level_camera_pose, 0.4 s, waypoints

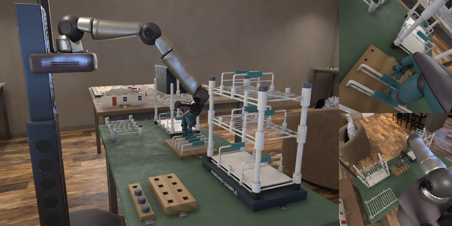R 88 403 1263, 0 100 0, -32 0 95, 25, tips 15 27 124, 24 67 126, 7 67 125, -10 40 66, -21 39 60. Base. Camera 481, 0 23 97, 100 1 0
R522601566500600500468500595025t500500500i500500500m500500500r500500500l500500500 B500500500

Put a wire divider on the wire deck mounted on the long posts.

R522602566500600500468500595025m500501500
